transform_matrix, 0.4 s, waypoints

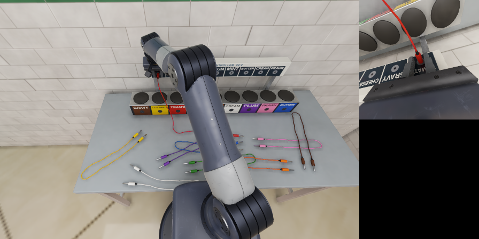R 691 267 1014, 33 1 -95, -2 100 1, 27. Base. Head 0 55. Camera 14 155 1571, 57 0 -82, 0 -100 0
matrix: -0.945 -0.021 0.325 0.691 -0.018 1.000 0.012 0.267 -0.326 0.005 -0.946 1.014; gripper: 0.027
base: 0.000 0.000 0.000
head: 0.001 0.959

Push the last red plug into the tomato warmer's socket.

matrix: -0.941 -0.023 0.337 0.682 -0.020 1.000 0.011 0.268 -0.337 0.004 -0.941 1.029; gripper: 0.028
base: 0.000 0.000 0.001
